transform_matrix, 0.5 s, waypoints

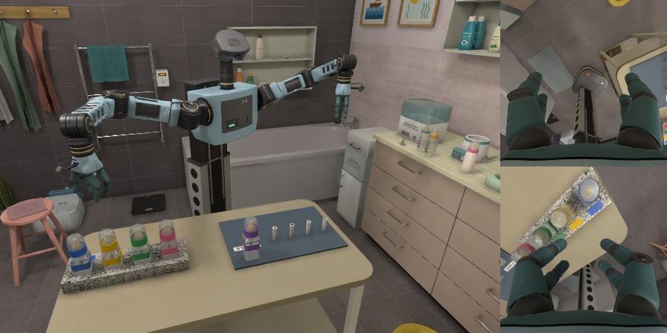R 168 -686 273, 0 0 -100, -93 -36 0, 46, tips 19 -31 131, 19 31 131, -19 31 131, -19 -31 131. L 428 364 369, 0 0 -100, 52 -86 0, 112, tips 19 66 131, 19 -66 131, -19 -66 131, -19 66 131. Base. Camera 1104 -968 757, -62 66 -42, 73 69 0
right matrix: 0.361 -0.933 -0.002 0.168 -0.933 -0.361 0.002 -0.686 -0.003 0.002 -1.000 0.273; gripper: 0.046; thumb: 0.019 -0.031 0.131; index: 0.019 0.031 0.131; middle: -0.019 0.031 0.131; ring: -0.019 -0.031 0.131
left matrix: 0.857 0.516 -0.001 0.428 0.516 -0.857 0.001 0.364 -0.001 -0.002 -1.000 0.369; gripper: 0.112; thumb: 0.019 0.066 0.131; index: 0.019 -0.066 0.131; middle: -0.019 -0.066 0.131; ring: -0.019 0.066 0.131
base: 0.000 0.000 0.000

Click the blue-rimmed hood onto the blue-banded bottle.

done
